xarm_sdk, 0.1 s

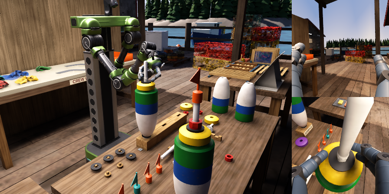R 699 -372 417, 20 -81 -55, -92 -35 18, 47, tips 0 -33 145, 12 26 145, -12 37 147. L 178 441 311, -39 84 38, 88 46 -12, 126, tips 0 75 145, 12 -74 147, -12 -74 147. Base. Camera 1413 -1288 726, -58 74 -34, 79 62 -1
right.set_servo_cartesian([699.2, -372.5, 417.5, 161.6, -54.9, -53.8])
right.set_gripper_position(318)
right.move_thumb(0.0, -32.8, 145.3)
right.move_index(11.5, 25.9, 145.3)
right.move_middle(-11.5, 36.9, 147.1)
left.set_servo_cartesian([178.3, 440.7, 311.4, -17.7, -66.4, -45.8])
left.set_gripper_position(850)
left.move_thumb(0.0, 75.1, 145.4)
left.move_index(11.5, -74.1, 146.5)
left.move_middle(-11.5, -74.1, 146.5)
base.move(0.0, 0.0, 0.0)

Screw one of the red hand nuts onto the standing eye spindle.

right.set_servo_cartesian([699.2, -372.3, 417.7, 161.6, -54.9, -53.8])
right.set_gripper_position(422)
right.move_thumb(0.0, -39.8, 145.3)
right.move_index(11.5, 38.9, 146.3)
right.move_middle(-11.5, 40.9, 147.1)
left.set_servo_cartesian([178.4, 440.9, 311.3, -17.5, -66.5, -45.9])
